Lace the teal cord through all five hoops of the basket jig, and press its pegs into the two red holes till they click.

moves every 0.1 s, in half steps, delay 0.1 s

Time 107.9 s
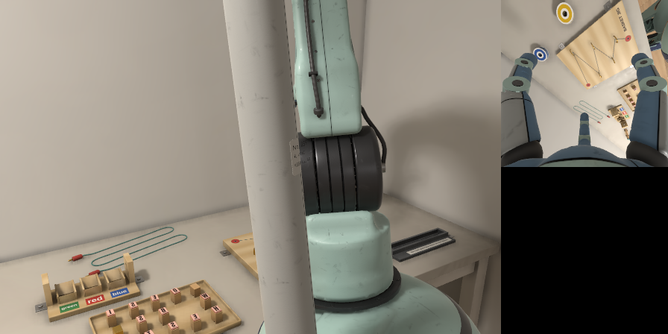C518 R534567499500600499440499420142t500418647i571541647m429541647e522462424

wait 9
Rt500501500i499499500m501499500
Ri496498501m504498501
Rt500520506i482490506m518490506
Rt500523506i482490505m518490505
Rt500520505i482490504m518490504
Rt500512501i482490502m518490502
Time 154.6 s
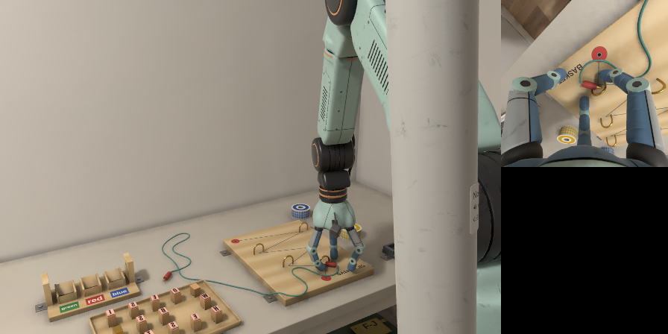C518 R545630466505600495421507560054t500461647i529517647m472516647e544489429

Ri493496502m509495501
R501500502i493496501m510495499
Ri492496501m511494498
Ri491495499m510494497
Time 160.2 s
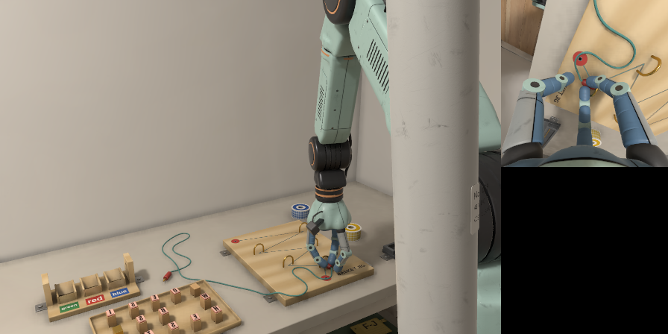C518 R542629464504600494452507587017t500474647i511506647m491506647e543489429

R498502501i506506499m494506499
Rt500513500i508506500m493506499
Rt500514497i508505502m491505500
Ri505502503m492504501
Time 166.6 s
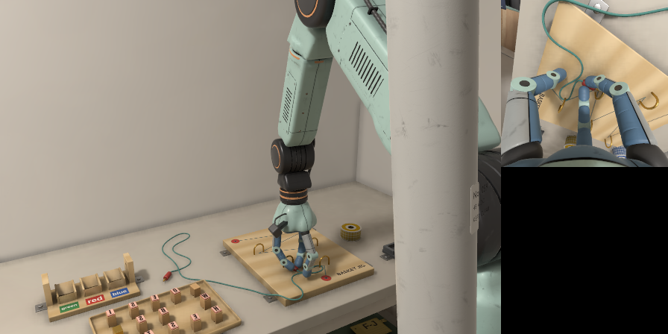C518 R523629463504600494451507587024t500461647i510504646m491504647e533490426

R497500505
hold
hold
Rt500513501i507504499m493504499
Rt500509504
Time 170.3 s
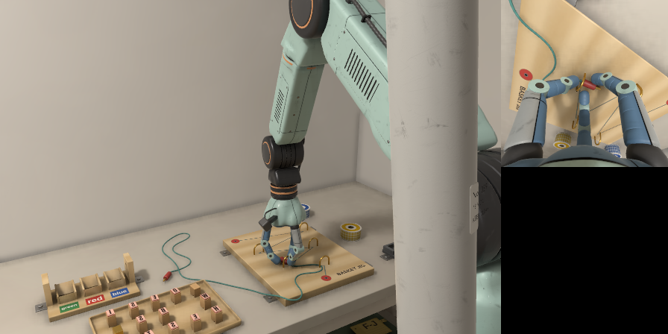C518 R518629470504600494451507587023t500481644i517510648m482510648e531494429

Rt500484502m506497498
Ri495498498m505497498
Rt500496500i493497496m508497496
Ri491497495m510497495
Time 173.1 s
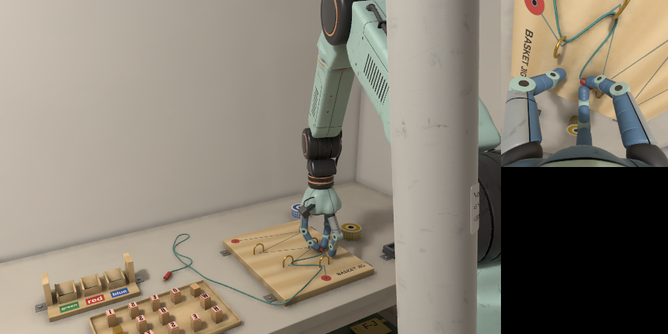C518 R540629485504600494454507588024t500460646i510505647m491504647e543497436

hold
hold
R500500500i501501500m497502500
Rt500513502i507504500m493504500
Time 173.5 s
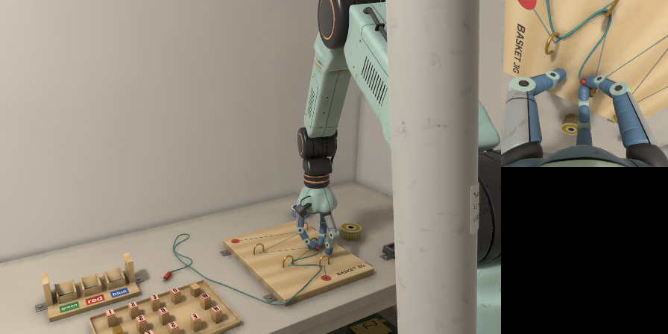C518 R539629486504600494452507587024t500460646i510505647m491504647e543498436

Rt500508504i507504499
Rt500509503i507504499m493504499
Rt500513500i508505499m493505499
Rt500517498i509506501m492506500
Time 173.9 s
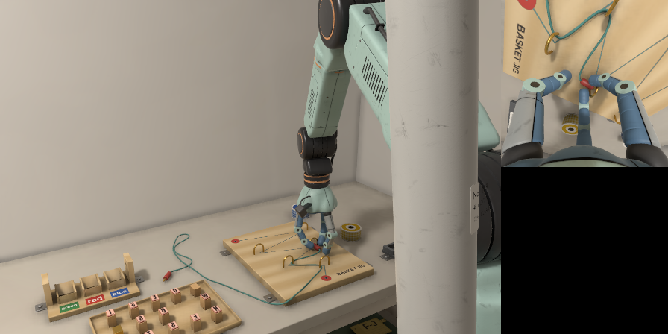C518 R539629486504600494452507587028t500469650i516508646m485507647e543498436

Rt500517497m492506501
Rt500511498m494504501
Rt500506499
hold
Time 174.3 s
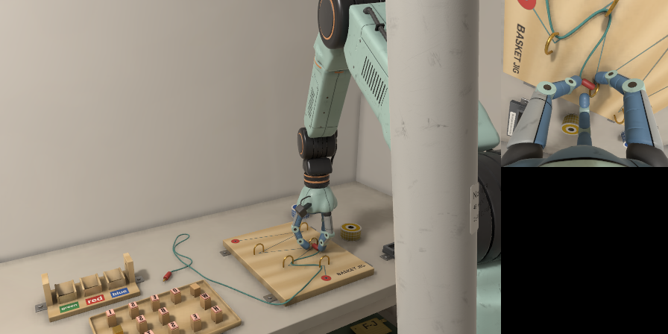C518 R539629486504600494452507587028t500488647i524513646m477513647e543498436

hold
hold
R495502504
R489502509
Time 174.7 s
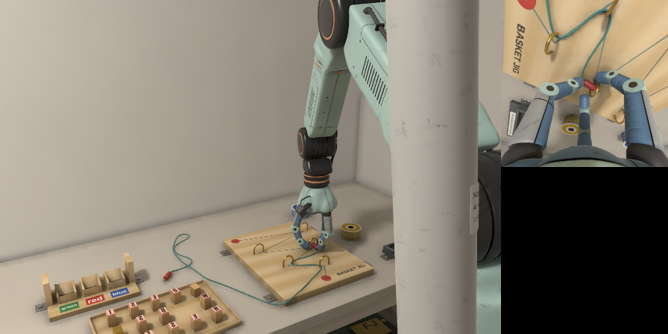C518 R539629486504600494452507587028t500490647i525514647m476514647e543498436

R489502515
R490500516
R492500518
R492500518
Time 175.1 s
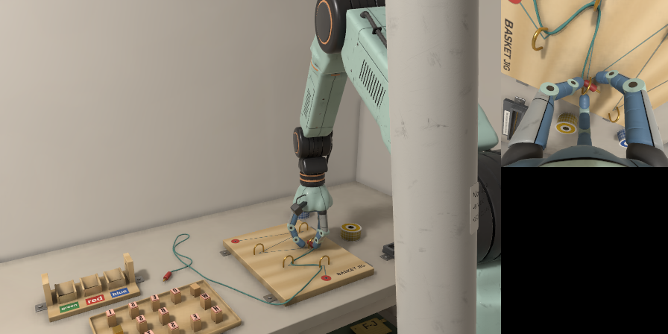C518 R536629490504600494452507587028t500490647i525514647m476514647e542500437

hold
R498500504
Rt500501499
hold
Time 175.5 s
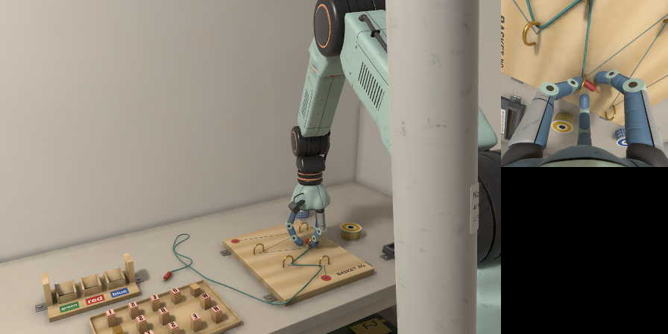C518 R535630491504600494452507587029t500489647i525514647m476514647e541501438

Rt500502498
Rt500498499i497499500m503498500
Rt500491498i493496502m507496502
Rt500491498
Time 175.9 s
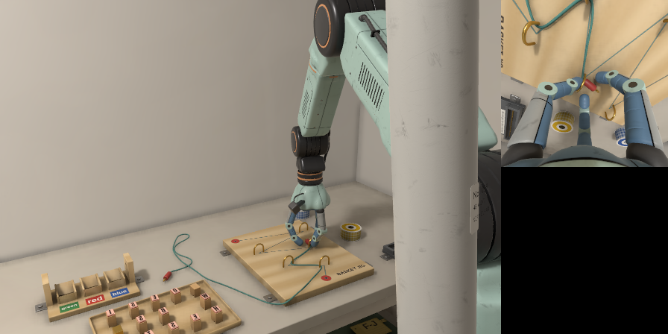C518 R535630492504600494452507587028t500488646i524513647m477513647e541502438

Rt500491497i493496501m507496501
Rt500485501i490495499m510494499
Rt500481502i490495498m510494498
Rt500483502
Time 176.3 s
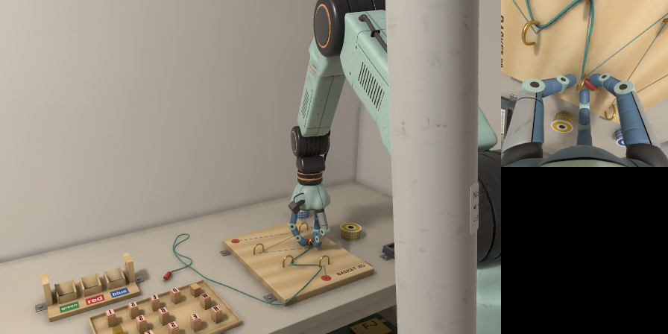C518 R535630492504600494452507587024t500474645i514508648m486508648e541501438

Rt500490501i495497499
Ri494496498m506498498
Ri492496497m508498497
Ri491496496m509499496
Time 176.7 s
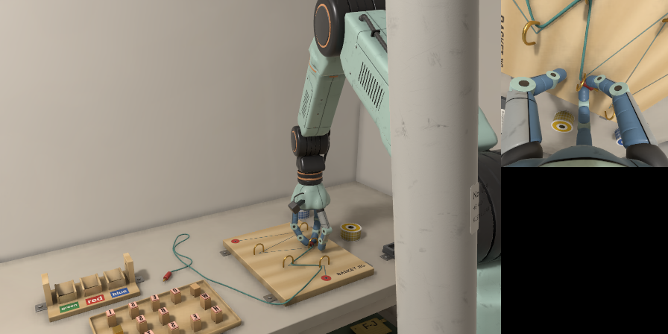C518 R535629492504600494452507587026t500461646i510505648m490505647e541501438

Ri489497495m511499495
Ri488498495m511500495
Ri488501494m511501495
hold
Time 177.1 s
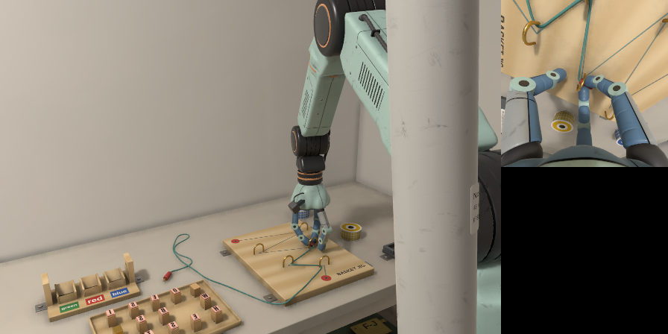C518 R535629492504600494452507587024t500460646i509503647m491504647e541501438

R494502508500490500500
R482502521500474500500
R472500522500460500500
R471500507500450500500
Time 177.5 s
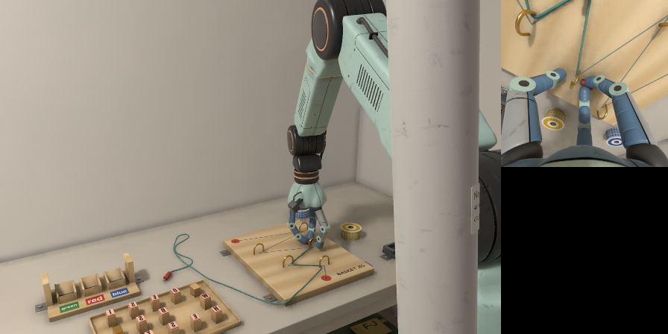C518 R533629494504600494441507581024t500460646i509504647m491505647e540503439

R470500484500442500500
R468500467500438500500
R463502461500432500500
R457500466500430500500
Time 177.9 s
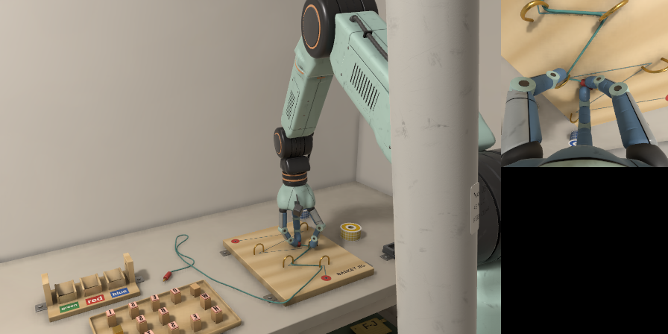C518 R526629490506600497412507547025t500460646i509504647m491505647e536502437

R451500468500432500500
R447502467500432500500
R446500460500446500500
R448500453499472498500i499501500m501500500
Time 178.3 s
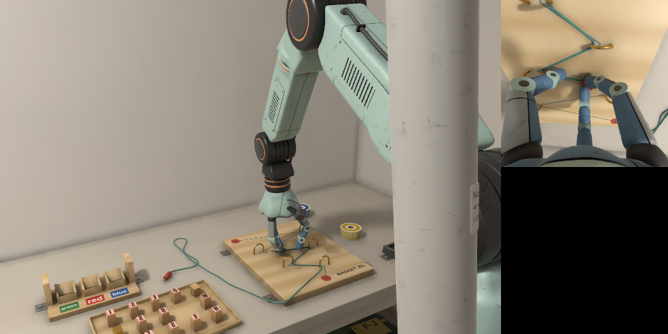C518 R515629483507600500400507497024t500460646i509504647m491505647e530499432

R451502456500506500500m502499500
R457502466500542500500i498502500
R465502478498564501500i497503500m504503500
R474502491498570501500i496504500m505505499
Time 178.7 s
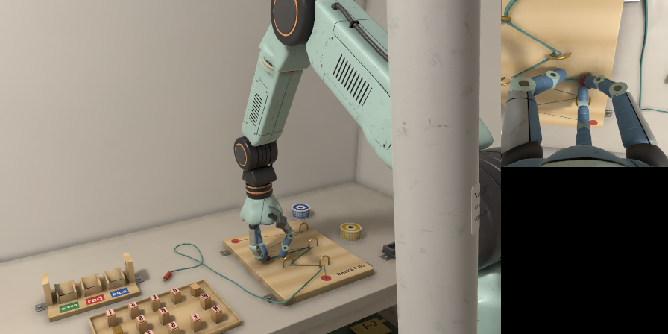C518 R506629474508600500401508510024t500460646i509504647m490503647e524497428

R487502498498572501500i495504500m506506499
R506502500498570501500i494502499m507506498
R517504507501570502500
R520504514500570500500
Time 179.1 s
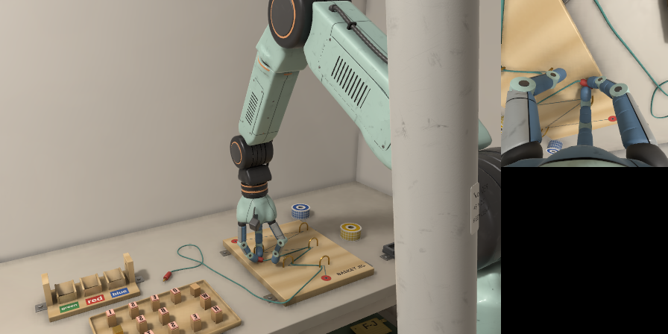C518 R504629473506600496419507558027t500460646i510508648m492508647e523497428

R514504522498564501500i497495497m500494499
R501504531500548500500i496493495m499491498
R494504529500530500500i496492495m499488497
R496502514500514500500i494495495m501491497
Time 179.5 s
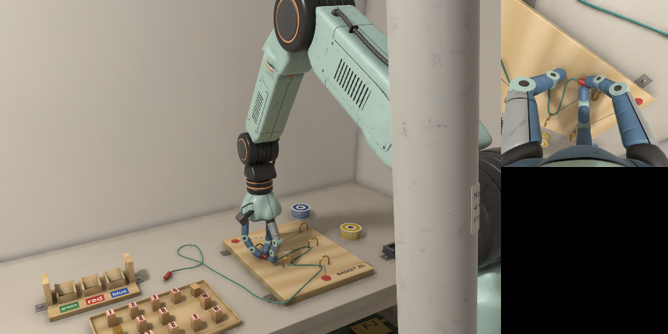C518 R505629478504600494449507586024t500460646i510503646m490502647e525499430

Ri494499497m504498497
R501500502i495504500m506506499
hold
Ri501504502m503509501
